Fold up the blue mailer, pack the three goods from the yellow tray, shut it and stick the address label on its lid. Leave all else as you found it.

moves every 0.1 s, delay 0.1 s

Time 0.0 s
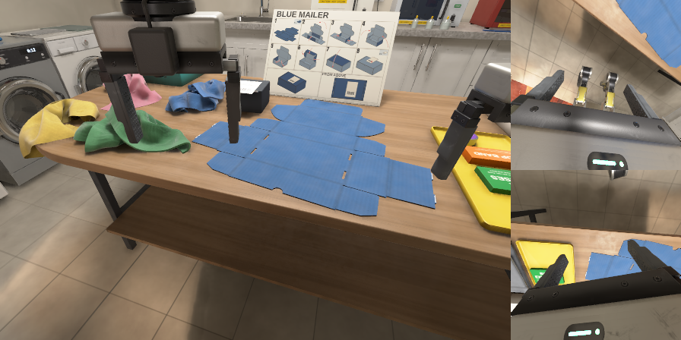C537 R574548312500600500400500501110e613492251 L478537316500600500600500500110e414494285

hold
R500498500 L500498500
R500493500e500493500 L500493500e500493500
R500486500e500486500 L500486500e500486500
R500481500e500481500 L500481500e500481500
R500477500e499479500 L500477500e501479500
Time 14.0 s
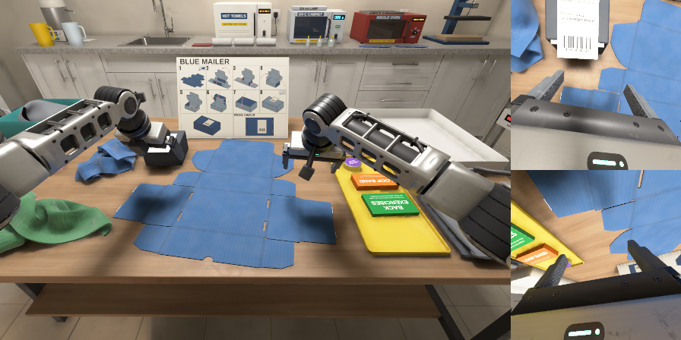C537 R535595378507588547401500515093e576556297 L434595394507588548599500485109e417549297

R499523501500500500462 L499522501500500500460
R499521501501499500460 L499521501500500499460
R499521500501499500473 L499521500500500499460
R500521500500500500470 L499521500500500500460
R499521501 L499521500
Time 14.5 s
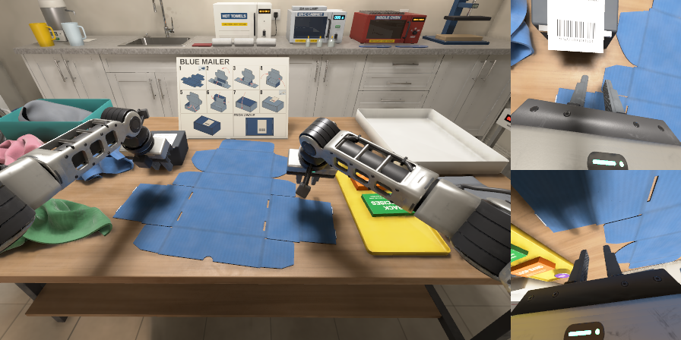C537 R534607379507588548401500515000e575562295 L433607394508588547599499485000e420554297

R499521500 L499520500
R499519499 L500519499
R500516498 L500516497
R499510493 L501509491e486505493
R500503488 L503503484
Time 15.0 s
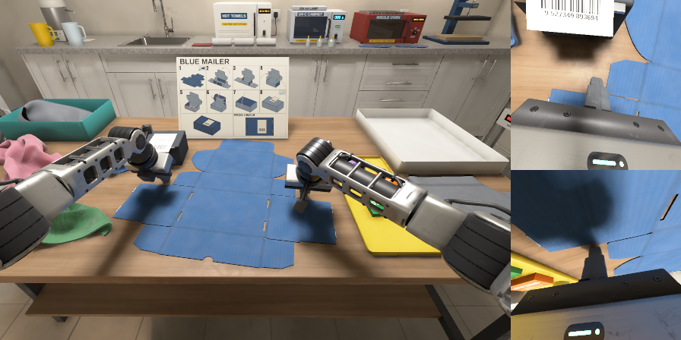C537 R534616378507587549401500515000e574566294 L433616393507587548599500485000e420557296

R507503485499499500500 L511503478500499500500
R514503483 L518503474500498500500
R517503481499498499500e524501490 L514503469499498500500
R514503480499498499500 L506503465498497500500
R508503477498497499500 L500503465499497500500
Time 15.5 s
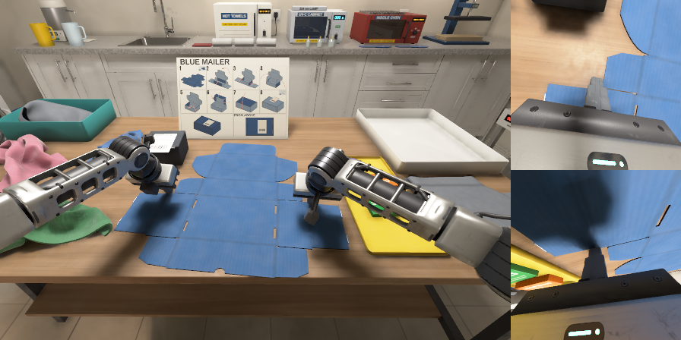C537 R539616369505587550401499512000e585567289 L438616378505587549599500489000e405561287

R504503474498497500500 L499503465499497500500
R502503472498497500500 L499503464498497500500
R501503472498496499500 L499504464498497500500
R501503473499496499500 L499504465499497500500
R501503473499497500500 L499504464499496500500e482497482
